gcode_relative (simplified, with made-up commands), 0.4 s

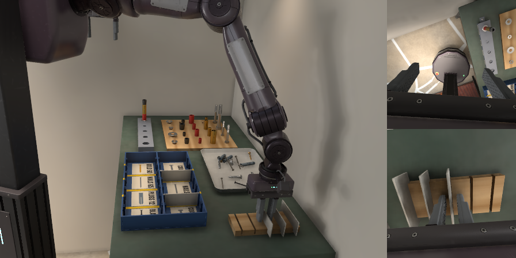R 1 -706 33, 0 0 -100, -39 92 0, 18. L 510 35 397, 0 0 -100, 0 -100 0, 110. Base. Camera -765 -666 571, 90 20 -37, 24 -97 6

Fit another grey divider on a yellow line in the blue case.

T1 G91 G1 X0.0 Y0.5 Z-0.2 A0.1 B0.1 C0.0 S0.0
T2 G91 G1 X0.3 Y0.0 Z-0.1
